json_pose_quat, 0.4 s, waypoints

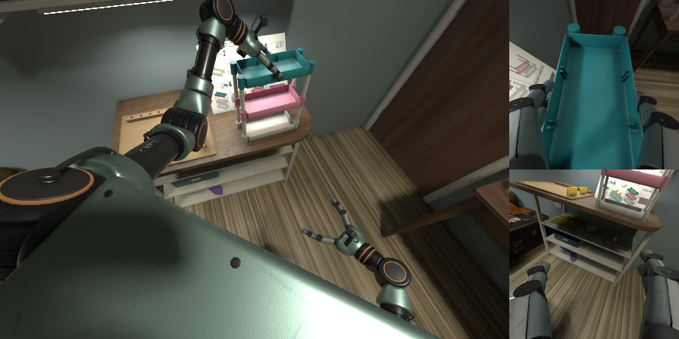R 387 -99 36, 46 82 -35, 89 -40 23, 126, tips 0 -75 146, 12 74 147, -12 74 147. L 731 257 313, 51 -50 -70, -70 -71 0, 114, tips 0 66 147, 12 -65 148, -12 -65 147. Base. Camera 115 30 677, 47 22 -86, 43 -90 0
{"right": {"position": [0.387, -0.099, 0.036], "rotation": [0.227, -0.651, -0.500, -0.524], "gripper": 0.126, "thumb": [0.000, -0.075, 0.146], "index": [0.012, 0.074, 0.147], "middle": [-0.012, 0.074, 0.147]}, "left": {"position": [0.731, 0.257, 0.313], "rotation": [0.146, 0.853, -0.352, 0.358], "gripper": 0.114, "thumb": [0.000, 0.066, 0.147], "index": [0.012, -0.065, 0.148], "middle": [-0.012, -0.065, 0.147]}, "base": [0.000, 0.000, 0.000]}

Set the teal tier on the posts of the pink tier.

{"right": {"position": [0.386, -0.099, 0.036]}, "left": {"position": [0.731, 0.257, 0.307], "gripper": 0.099, "thumb": [0.000, 0.030, 0.149], "index": [0.012, -0.036, 0.150], "middle": [-0.012, -0.037, 0.150]}}
